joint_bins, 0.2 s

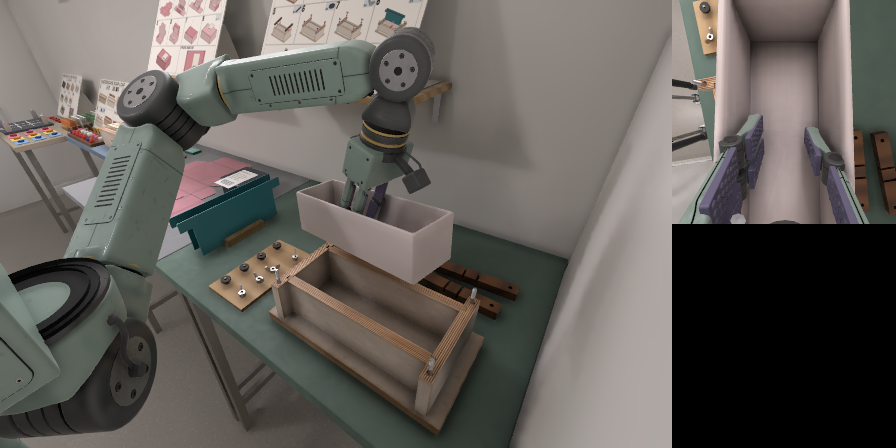R joints -41 122 73 105 60 110 32, 617 -91 194, -1 26 -97, 98 -19 -6, 41. Torso joints 617. Base. Camera 252 -349 478, 64 55 -54, 62 -78 -5

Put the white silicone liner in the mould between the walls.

143 131 129 140 123 131 79 94 129 128 128 128
